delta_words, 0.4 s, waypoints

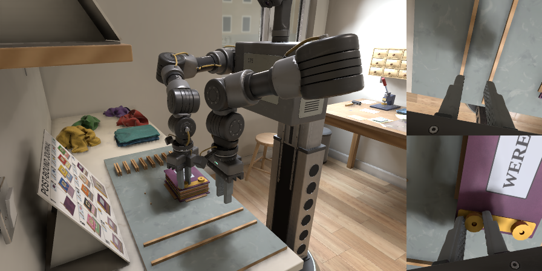R -70 477 777, 0 100 0, 61 0 79, 24. L 52 419 615, 0 100 0, -47 0 88, 29. Base. Camera 1371, 0 36 93, 100 1 0

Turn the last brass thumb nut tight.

R up 1 cw 6 close 6 L right 0 B500500500
